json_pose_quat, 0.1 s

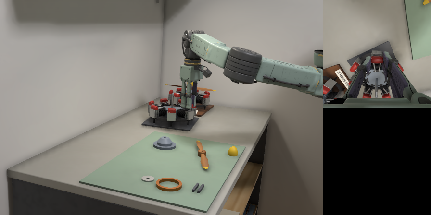R 717 -16 101, 0 -1 -100, 32 95 -1, 29. Base. Camera 262 1408 442, 36 -90 -24, -92 -38 5
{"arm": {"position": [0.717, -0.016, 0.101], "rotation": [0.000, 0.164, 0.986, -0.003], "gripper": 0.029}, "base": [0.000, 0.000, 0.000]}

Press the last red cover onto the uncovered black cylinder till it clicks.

{"arm": {"position": [0.716, -0.017, 0.101], "rotation": [-0.001, 0.164, 0.986, -0.002], "gripper": 0.017}}
